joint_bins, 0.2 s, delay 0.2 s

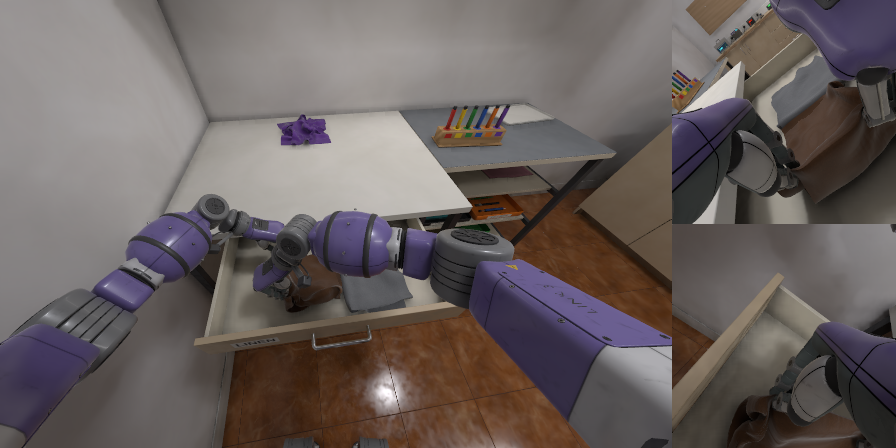R joints 82 5 -90 76 74 -55 -30, 403 143 773, 1 -15 -99, -14 98 -15, 0, tips 14 38 123, 22 47 125, 4 47 125, -13 47 122. L joints 62 32 -39 64 91 -68 -81, 535 164 774, 6 -14 -99, -14 98 -15, 0, tips 15 -36 125, 24 -49 125, 6 -50 126, -11 -43 55. Torso joints 445. Base. Head 0 49. Camera 159 0 1327, 66 0 -75, 0 -100 0

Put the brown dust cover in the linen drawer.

126 110 122 104 130 134 124 0 128 128 128 128 128 128 128 128 128 128 128 128 128 127 133 107 136 122 106 0 128 128 128 128 128 128 128 128 128 128 128 128 128 128 128 128 128 128
